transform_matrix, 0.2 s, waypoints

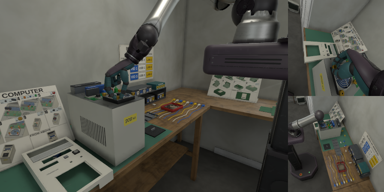R 409 253 272, -1 0 -100, 68 74 -1, 7, tips 13 35 124, 24 57 125, 6 58 124, -10 42 56, -22 42 51. Base. Camera -26 614 422, 63 -74 -26, -76 -65 0
matrix: -0.737 0.676 -0.009 0.409 0.676 0.737 -0.003 0.253 0.004 -0.009 -1.000 0.272; gripper: 0.007; thumb: 0.013 0.035 0.124; index: 0.024 0.057 0.125; middle: 0.006 0.058 0.124; ring: -0.010 0.042 0.056; little: -0.022 0.042 0.051
base: 0.000 0.000 0.000

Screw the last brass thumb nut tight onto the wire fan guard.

matrix: -0.138 0.990 0.002 0.409 0.990 0.138 0.000 0.253 0.000 0.002 -1.000 0.274; gripper: 0.000; thumb: 0.017 0.049 0.120; index: 0.023 0.053 0.123; middle: 0.006 0.056 0.123; ring: -0.010 0.042 0.057; little: -0.021 0.041 0.051
